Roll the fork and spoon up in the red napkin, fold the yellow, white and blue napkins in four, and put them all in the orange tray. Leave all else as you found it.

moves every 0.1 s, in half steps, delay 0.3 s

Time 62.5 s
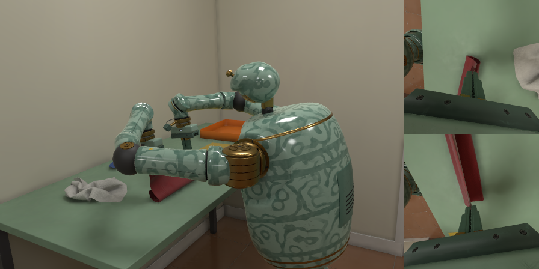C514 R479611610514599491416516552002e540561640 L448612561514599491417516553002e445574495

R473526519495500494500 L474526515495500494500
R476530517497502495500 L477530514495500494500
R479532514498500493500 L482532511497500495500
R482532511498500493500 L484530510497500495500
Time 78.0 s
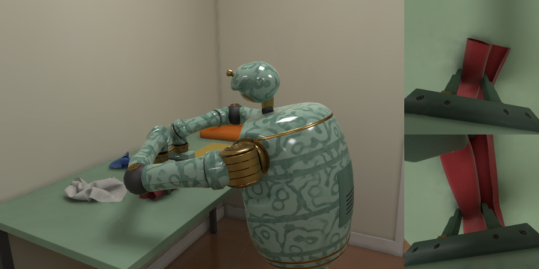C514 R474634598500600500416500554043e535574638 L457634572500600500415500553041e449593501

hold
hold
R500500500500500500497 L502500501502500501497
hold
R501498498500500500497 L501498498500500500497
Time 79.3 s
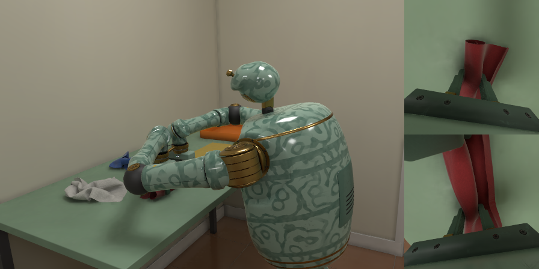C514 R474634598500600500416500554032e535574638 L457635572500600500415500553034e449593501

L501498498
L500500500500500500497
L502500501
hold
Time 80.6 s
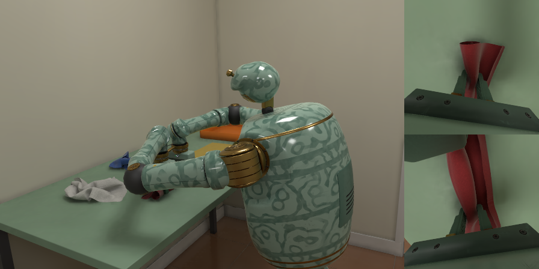C514 R474634598500600500416501554023e535574638 L457634572501600500415501553021e449593501

R501500498500500500497
L500502500500500500497
R500498500500500500497
hold
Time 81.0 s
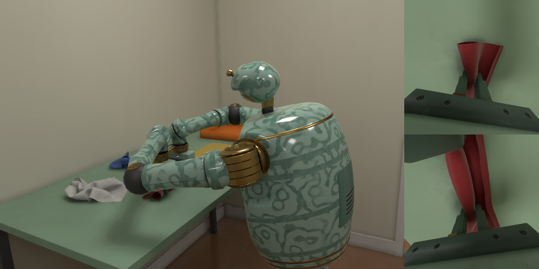C514 R474634598500600500416501554017e535574638 L457634572501600500416501554018e449593501

R500500500500500500497
hold
R503500499500500500497
hold
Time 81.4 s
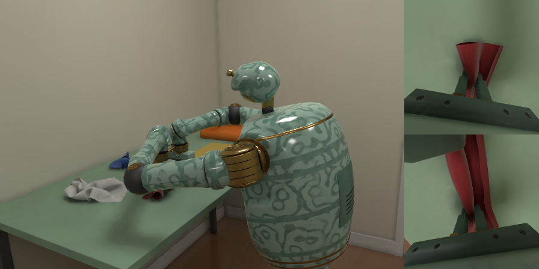C514 R474634598501600500415501553014e534574637 L457634572500600500416501554019e449593501

R500498500500500500497
hold
L500502500500498500507
hold
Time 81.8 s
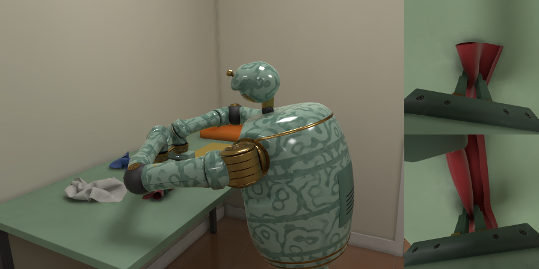C514 R474634598501600500415501553011e535574638 L457634572500600500416501554019e449593501

R501500498500502500497
hold
hold
R500490500 L500492500
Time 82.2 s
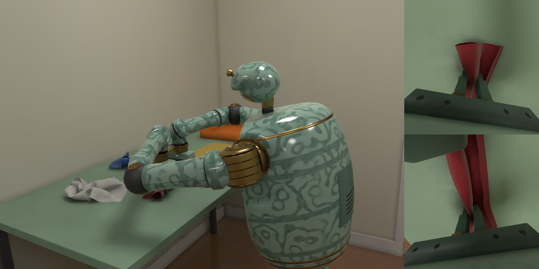C514 R474634598501600500415501553010e534574637 L457634572500600500415500553020e449593501

R497480501 L500482500
R495472503 L497474501
R495470503 L497470503
R494468505 L494466505
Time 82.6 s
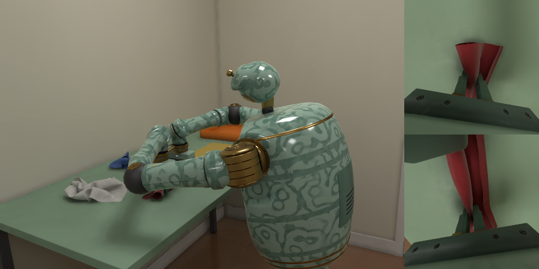C514 R474633598501600500415501553010e534573637 L457633572500600500415500553020e449591501

R492466506 L492466504
R489464507 L490464505
R487464508 L487464507
R484462510 L485460508
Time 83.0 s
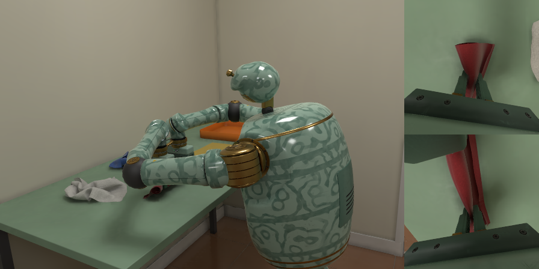C514 R473627599501600500415501553010e534569637 L456627573500600500415501553019e448586502

R484460512 L484460510
R481458513 L481458513
R479456514 L479456514
R476454516 L477452514502500501500
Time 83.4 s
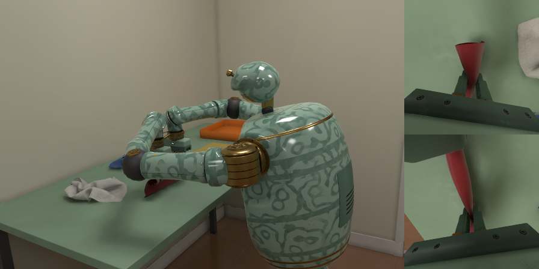C514 R470619601501600500415501553010e533565635 L453619575501600500415501553019e448580504

R476454516 L476452516
R474450517 L472450516
R473452519 L472450516
R482468511 L482468509
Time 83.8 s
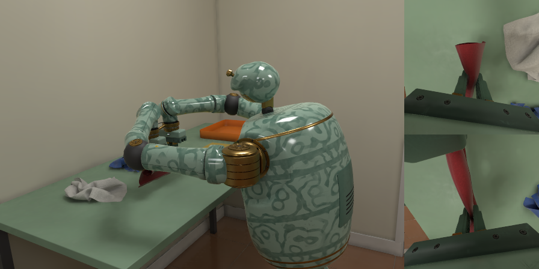C514 R465610604501600499415501553010e531560632 L448610578501600500415500553019e450573508

hold
hold
hold
hold
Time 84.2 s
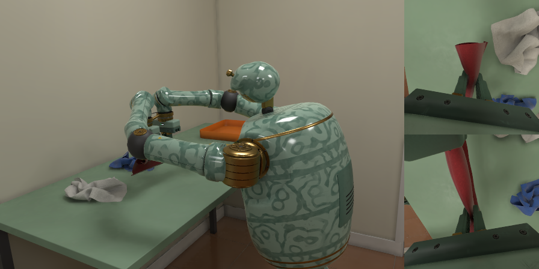C514 R460602606501600499415501553010e529557628 L444603581501600500416500554019e452569512

hold
hold
hold
hold
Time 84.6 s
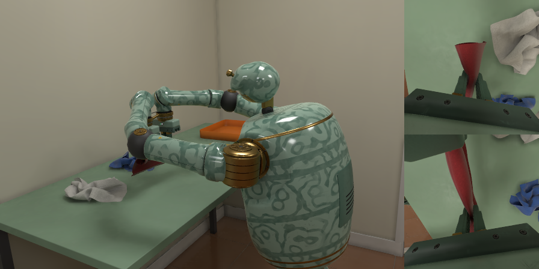C514 R460602606501600500415501553010e529557628 L444603581500600500416500554019e452569511

hold
hold
hold
hold
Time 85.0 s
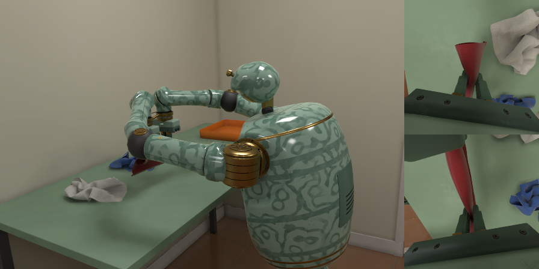C514 R460602606501600500415501553010e529557628 L443603581500600500416500554019e452569511

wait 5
B500499500
B500497500
B500495500
B500494500
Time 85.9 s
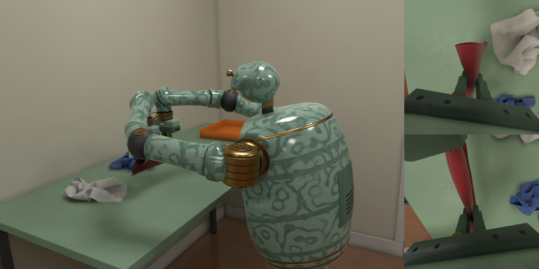C514 R460602606501600500415501553010e529557628 L443603581500600500416500554019e452569512

B501493500
B501492500
L500498500 B501491500
B500490500
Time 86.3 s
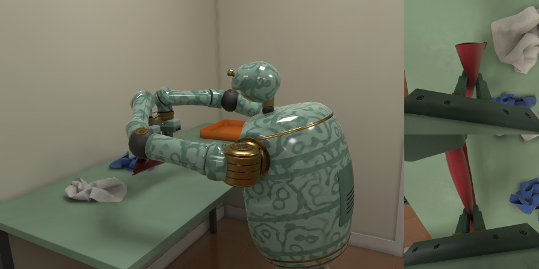C514 R462602609501600500415501553010e530557630 L445603583500600500416500554019e453569514

B500490500
B500490500
B501489500
B501489500
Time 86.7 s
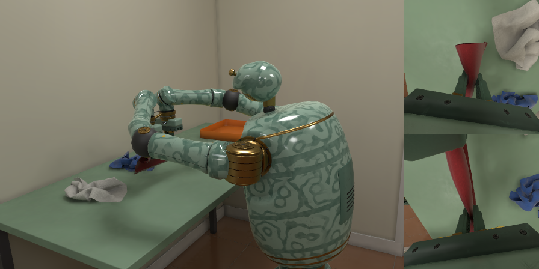C514 R463602612501600500415501553010e532557634 L446603586500600500416500554019e455569517

B501490500
B500490500
B500491500
B501491500
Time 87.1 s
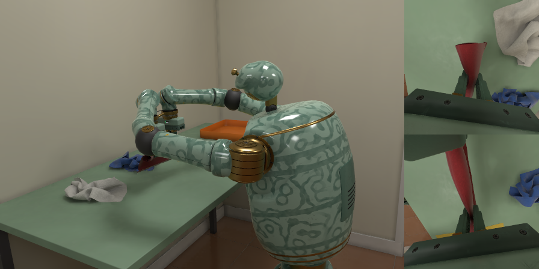C514 R466602616501600500415501553010e534557638 L448603590500600500416500554019e457569521

B501493500
B500494501
B500495500
B500496500
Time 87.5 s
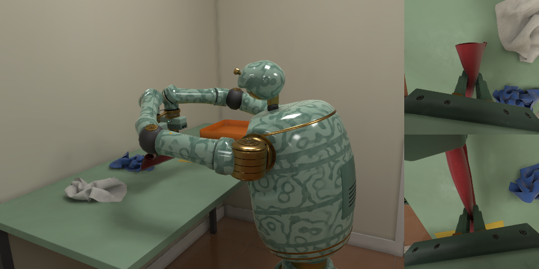C514 R468602619501600500415501553010e536557641 L450603594500600500416500554019e459569524

hold
B500499500
B500499500
B500497500
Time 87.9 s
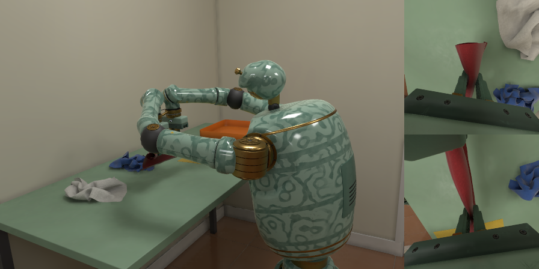C514 R468602621501600500415501553010e537557642 L451603595500600500415500553019e460569526

B501496500
B501495500
B500494500
B500492500
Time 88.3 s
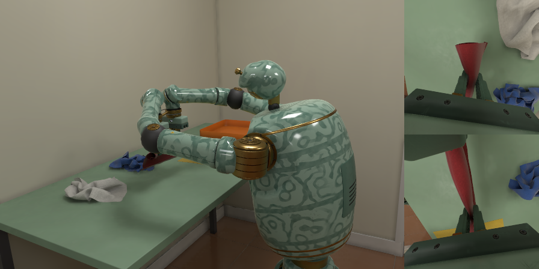C514 R469602621501600500415501553010e537557643 L452603595500600500416500553019e460569526

B501491500
B501490500
B500490500
B500489500
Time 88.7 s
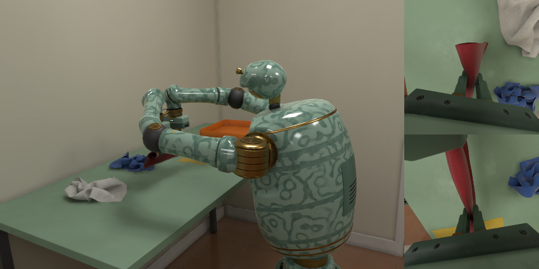C514 R470602624501600500415501553010e538557646 L453603598500600500416500553019e462569529

B501489500
B501489500
B501490500
B500491500
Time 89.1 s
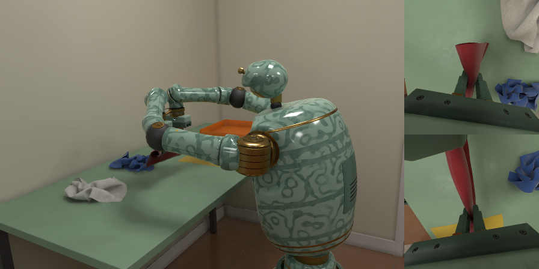C514 R472602627501600500415501553010e541557650 L455603602500600500416500553019e464569533

B500491500
B500492500
B501493500
B501495500
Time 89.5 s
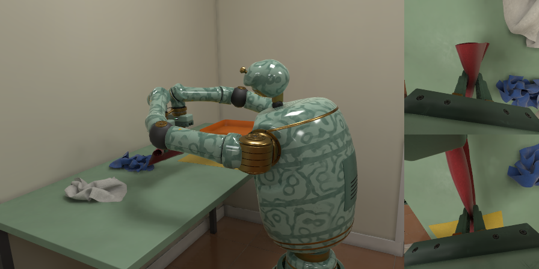C514 R474602631501600500415501553010e543557653 L457603605500600500415500553019e466569537

B500496501
B500497500
hold
hold
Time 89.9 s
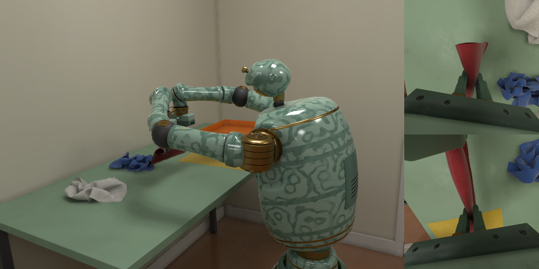C514 R475602634501600500415501553010e544557655 L458603608500600500415500553019e467569539

B500498500
B500497501
B500496501
B500494500
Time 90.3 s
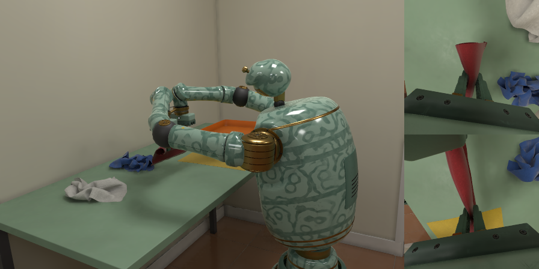C514 R476602634501600500415501553010e544557656 L459603608500600500416500553019e467569539

B500493500
B501492500
B501492500
B501491500
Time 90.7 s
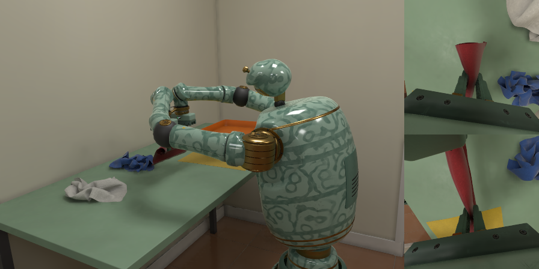C514 R477602636501600500415501553010e545557658 L459603610500600500415500553019e469569541

B500490500
B500489500
R502498501 B500489500
B501489500
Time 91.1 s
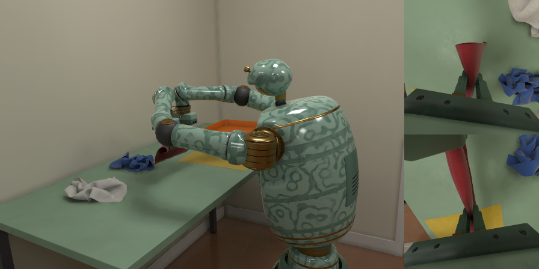C514 R478602639501600500415501553010e547557661 L461603613500600500415500553019e470569545

B501489500
B501490500
B500490500
B500490500
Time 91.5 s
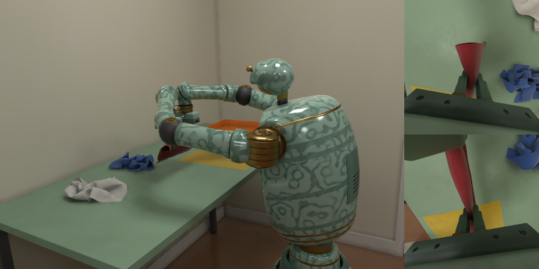C514 R481602643501600500415501553010e549557665 L464603617500600500415500553019e473569549

B501491500
B501492500
B500493500
B500494500
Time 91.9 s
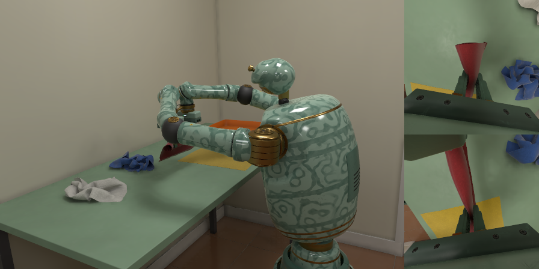C514 R483602647501600500415501553010e551557669 L466603621500600500415500553019e475569552

B500495500
hold
B500498500
hold
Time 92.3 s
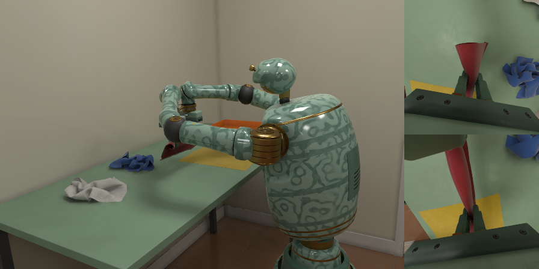C514 R484602649501600500415501553010e552557671 L467603623500600500415500553019e476569554

hold
B500498500
B501496500
B501495500
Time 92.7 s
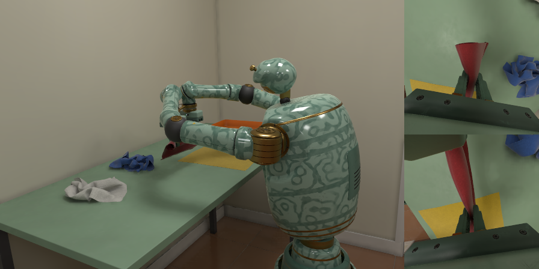C514 R484602650501600500415501553010e553557672 L467603624500600500415500553019e476569555

B500494500
B500493500
B500491500
B501490500
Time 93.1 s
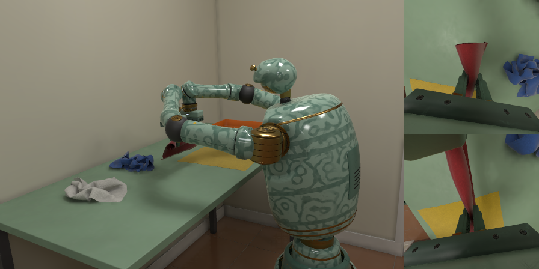C514 R485602652501600500415501553010e553557673 L468603626500600500415500553019e477569557

B501490500
B501490500
B500490500
B500489500
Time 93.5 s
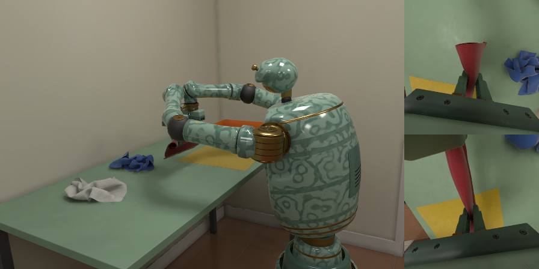C514 R487602655501600500415501553010e555557677 L470603629500600500415500553019e479569560

B501489500
B501489500
B501491500
B500491500
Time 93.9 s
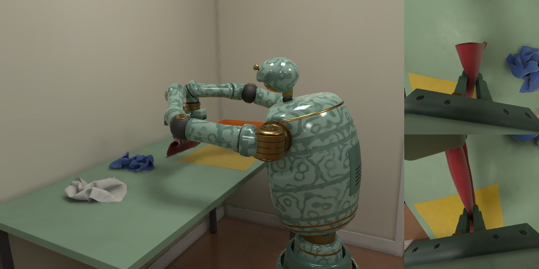C514 R489602659501600500415501553010e558557681 L472603633500600500415500553019e481569564

B500492500
B500493500
B500495500
L501498498 B500496501
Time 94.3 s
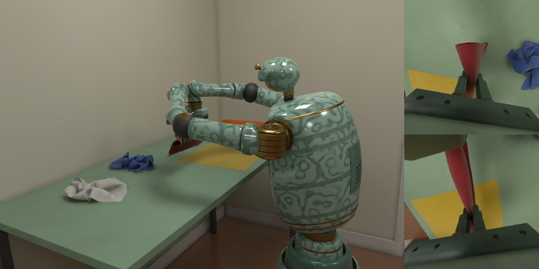C514 R491602662501600500415501553010e559557684 L474603636500600500415500553019e483569567

B501497500
hold
hold
B500499500
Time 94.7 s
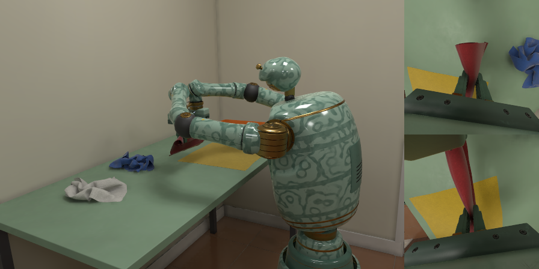C514 R492602664501600500415501553010e560557686 L475603638500600500415500553019e484569569

B500497501
B500495501
B500494500
B500493500
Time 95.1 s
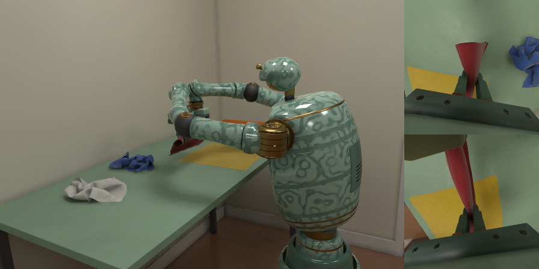C514 R492602664501600500415501553010e560557686 L475603638500600500415500553019e484569570

B500492500
B501491500
B501490500
B501490500
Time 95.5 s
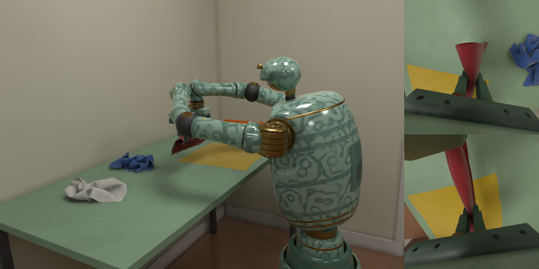C514 R493602667501600500415501553010e562557689 L476603641500600500415500553019e486569572

B500490500
B500489500
B500489500
B501489500
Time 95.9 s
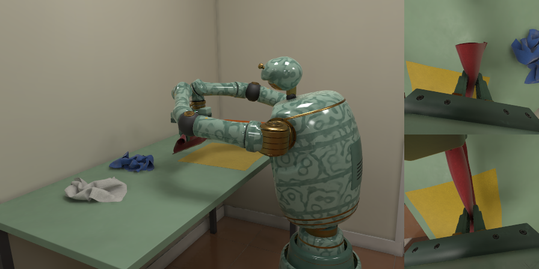C514 R495602670501600500415501553010e564557693 L478603644500600500415500553019e488569576

B501490500
B501491500
B500492500
B500493500
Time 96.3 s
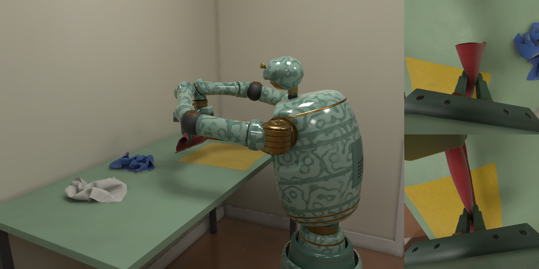C514 R498602674501600500415501553010e566557697 L481603648500600500415500553019e490569580

B500494500
B501495500
B500496500
hold
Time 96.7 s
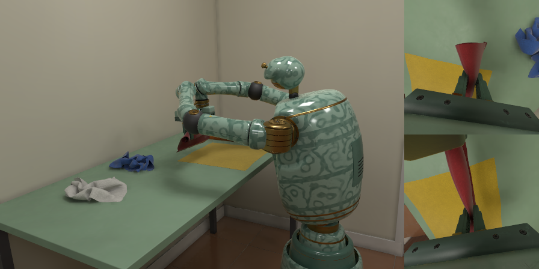C514 R500602677501600500415501553010e568557699 L482603651500600500415500553019e491569582

hold
B501499500
B501498500
B500496500
